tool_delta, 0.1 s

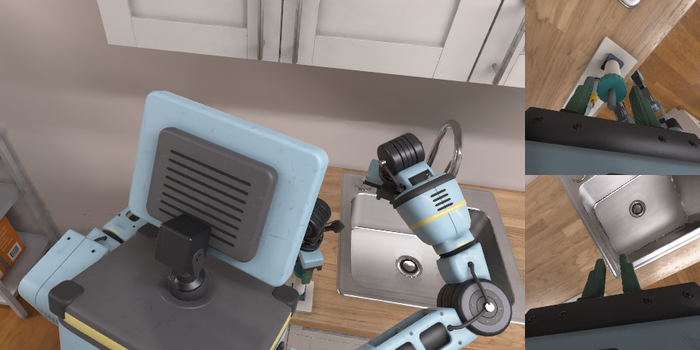R 323 731 669, 16 94 30, 90 -1 -44, 22. L 123 896 565, 0 100 0, 22 0 -98, 54. Base. Camera 1040, 2 70 71, 100 -2 0

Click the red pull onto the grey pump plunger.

R500500500 L497494471500501498500 B500500500
